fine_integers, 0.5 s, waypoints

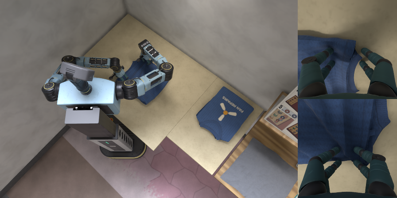R 478 -290 25, 0 0 -100, 70 72 0, 30, tips 19 -24 130, 19 23 131, -19 23 131, -19 -23 131. L 339 -92 19, -3 -3 -100, 70 72 -4, 64, tips 19 40 131, 19 -40 131, -19 -40 132, -19 40 131. Base. Camera -432 -468 1700, 33 9 -94, 1 -100 -9
47797,-28986,2504,-11833,-29054,-18,3012,1879,-2367,13034,1857,2266,13115,-1857,2297,13098,-1857,-2286,13107,33926,-9158,1896,-11730,-28959,588,6373,1881,3984,13125,1857,-4009,13116,-1857,-3998,13153,-1857,3967,13094,0,0,0

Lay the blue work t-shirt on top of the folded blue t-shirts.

48401,-29380,2304,-11771,-29101,-8,792,1843,-1453,12785,1857,704,12606,-1857,756,12655,-1857,-688,12601,33904,-9164,1499,-11763,-29006,372,6339,1881,3961,13125,1857,-4082,13164,-1857,-4091,13154,-1857,3988,13094,29,33,-1
